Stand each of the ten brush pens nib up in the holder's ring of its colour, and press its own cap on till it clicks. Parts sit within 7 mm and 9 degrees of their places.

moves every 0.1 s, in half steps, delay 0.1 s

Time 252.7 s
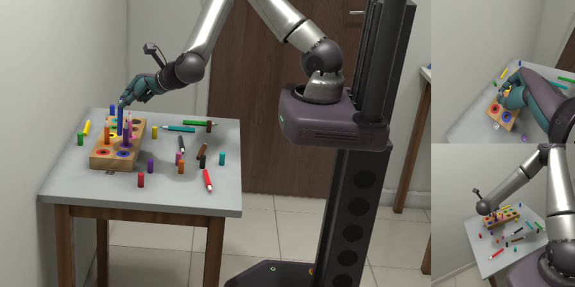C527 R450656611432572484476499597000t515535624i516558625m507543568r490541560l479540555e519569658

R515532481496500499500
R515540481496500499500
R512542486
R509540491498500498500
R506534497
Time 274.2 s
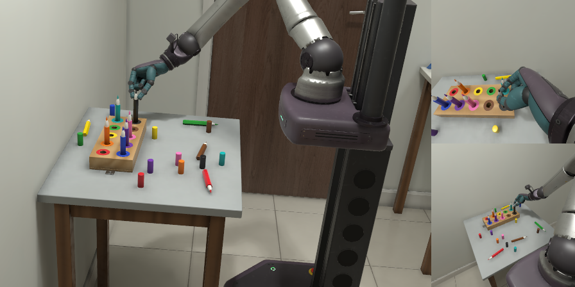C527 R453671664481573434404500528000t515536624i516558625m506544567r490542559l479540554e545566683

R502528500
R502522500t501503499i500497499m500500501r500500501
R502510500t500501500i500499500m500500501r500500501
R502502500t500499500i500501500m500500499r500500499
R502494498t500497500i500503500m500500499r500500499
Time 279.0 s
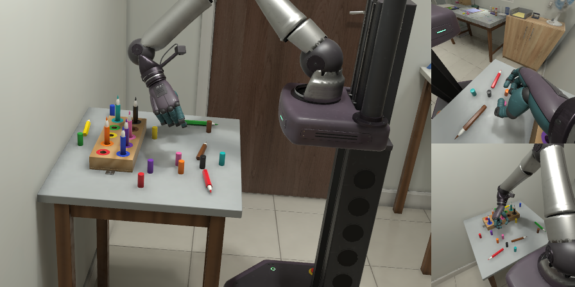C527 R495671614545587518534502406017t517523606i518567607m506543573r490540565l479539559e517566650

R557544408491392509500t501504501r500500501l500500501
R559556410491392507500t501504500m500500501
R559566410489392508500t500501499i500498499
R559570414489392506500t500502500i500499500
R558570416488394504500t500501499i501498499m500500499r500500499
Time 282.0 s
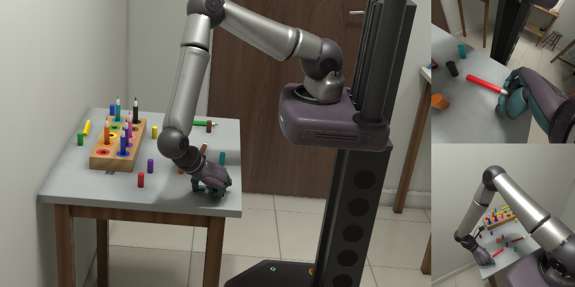C527 R513704582495594534599500516011t518529606i518566607m506543574r490540566l479539560e503587609

hold
Ri500495500
Rt499503500i500495500
Ri500495500
Ri500495500
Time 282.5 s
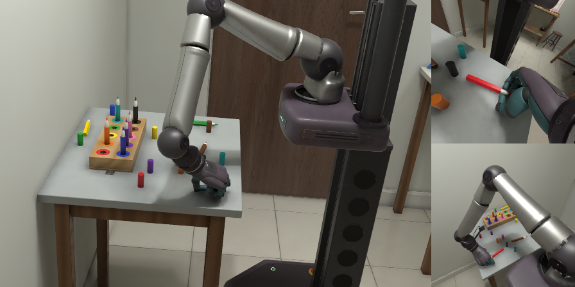C527 R513704582495594534599500516004t518533606i518560608m506543574r490540566l479539560e503587609

Rt500497500i501495500
Ri501495500
Rt500501500i500499500
Rt500505499i500499499m500500498r500500498l500500498
Rt500507498i500498498m500500497r500500497l500500497
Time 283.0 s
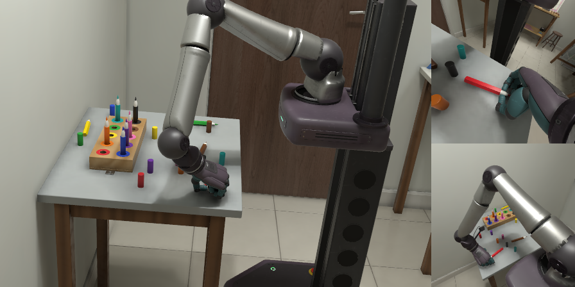C527 R513704582495594534599500516002t518533606i519556607m506543574r490540566l479539559e503587609

Rm500500497
Rt500505498i501496498m500500497r500500497l501500497
Rm500500497r500500497
hold
Rt500504499i500495499m500500497r500500497l500500498
hold
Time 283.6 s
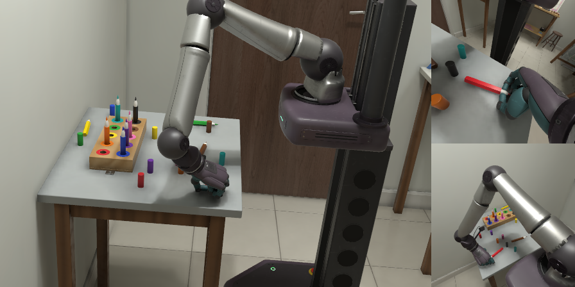C527 R513704582495594534599500516000t518535605i519556607m506543569r490540561l479539555e503587609

R502496502m500500497r500501497l500500498
R502486502500500502500
R495462507498502502500i501496498m500500497r500501498l500501498
R484428513494508503500
R465398520490520502500t500502499i500498498m500501498r499501499
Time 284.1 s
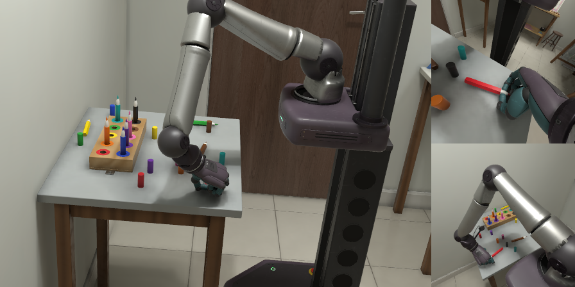C527 R513702582494594534599500516000t518535606i519556608m506543565r490541558l479539553e503586609

R442378529486534500500i500498499m500501501r499501500l500501501
R425370538482542499500m500501502r500501502
R416366543478548501500m500500503l500500502
R412366546476550502500i501496498r500500501
R410364546476552504500t501503499m500500499l501500500
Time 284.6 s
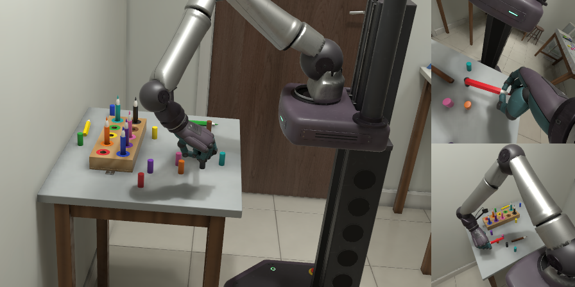C527 R500676588501597523600501490001t518535606i518557608m506544566r490542559l478541553e512568631

R410366546477554506500t501504498i501495497r500501498l500501499
R410366546479554507500m500501498r500501498l500501498
R414368546479552509500m500501498r500501498
R420372543481548509500t500506498i501494497
R435392536485538508500l500500499
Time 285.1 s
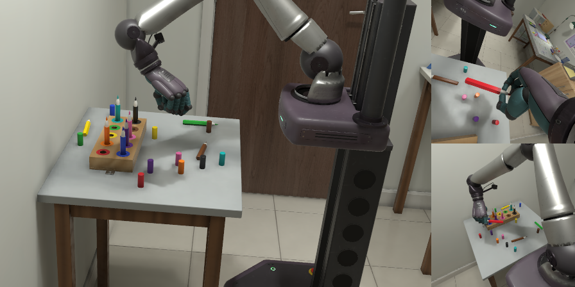C527 R482650596502600507589502455001t518535606i519556608m506545564r490543557l478542552e522559644

R455422525489528506500
R476452514
hold
R496490503500502502500t501504498i501496498
Rt501502499i501498499m500499501r500500501l501500501
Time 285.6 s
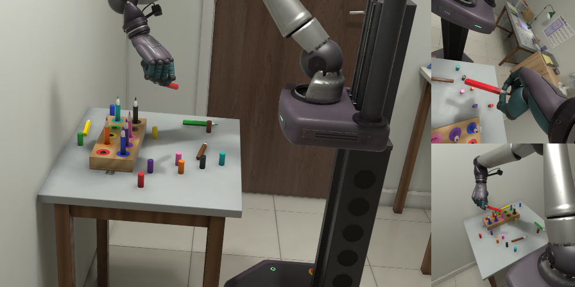C527 R474637600499600501581501442001t517535606i519556608m506545563r490543557l478541551e525557647

Rm500499503r500499502l501499502
Ri500497499
Rm500500503r500499502l501499502
hold
hold
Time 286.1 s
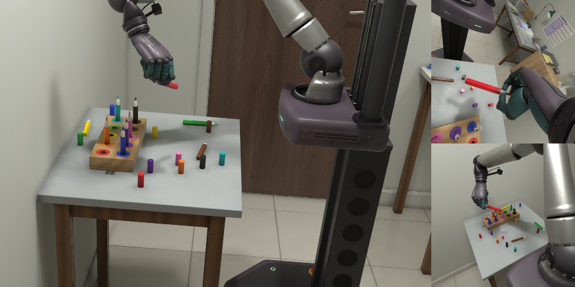C527 R474637600499600501581502442001t518534606i518557608m506544566r490542559l479540553e525556647

R502498502502500502500
R499498504499508504500
R493498507495522507500
R485498510486542514500
R478498514479566521500
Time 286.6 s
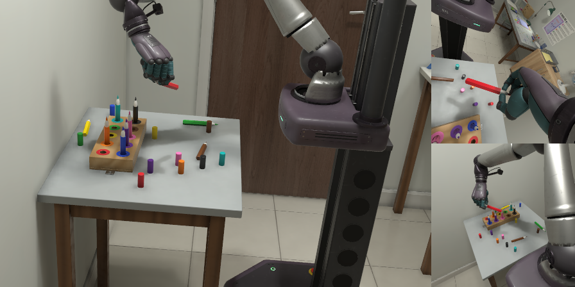C527 R473637600497600501579503439001t518534606i518557608m506544567r490542560l479540554e526556647

R472498514476584528500
R466498515477594534500l500500501
R464500514480600540500t500503499i501496498
R464500514484602543500t500504499i501495497m500500499r500500499l500501499
R463502512491602546500m500500498r500501498
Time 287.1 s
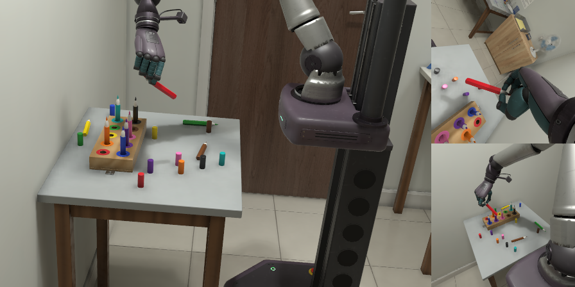C527 R466637602477597494535502406001t518534606i518556608m506544567r490542560l479540554e541547654

R463502512499602545500t501505498i501495497m500500497l500501498
R465502509504596542500t501506498i501494497r499501498l500501498
R469502509508584537500m500500498r499501498
R473502506511574533500
R474502504513564528500t501506497m500501499l500500499
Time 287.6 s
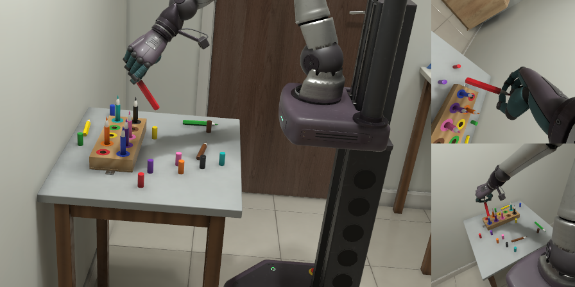C527 R457637605451585520463501407000t518535607i519556608m507544564r490543557l478542552e556538644

R476500500512558526500e495484400
R478500499514554522500e483496420
R480504503515552520500
R477514506519558517500
R466528505525572520500
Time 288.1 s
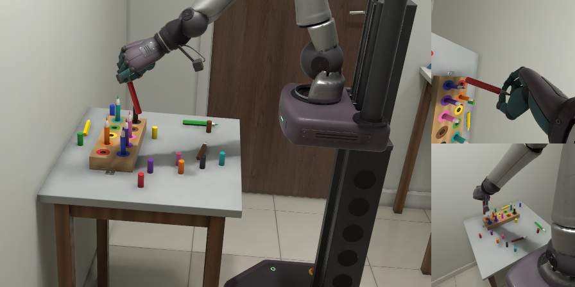C527 R452638607452574547430500429001t518535606i519556608m507545563r489543556l478542551e552537629

R458546503532586521500
R452560503539594518500e346598394
R450568504543598514500
R450572506546600507500
R454574505545594503500
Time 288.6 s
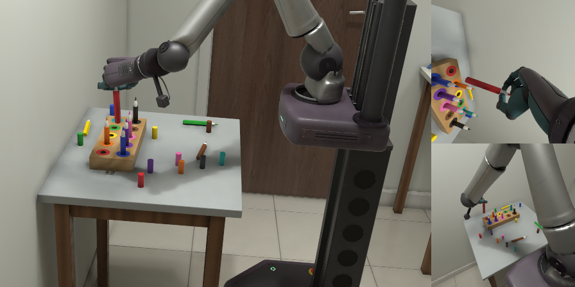C527 R444645609479557579403500475001t518535606i519556608m507545563r489543556l478542551e530550615

R462574506538580498500
R472570504528560498500
R484562504518536499500t500504498i501495497
R495550505t500503499i501497498
R500534502t500502499m500499502r500499501l501499502
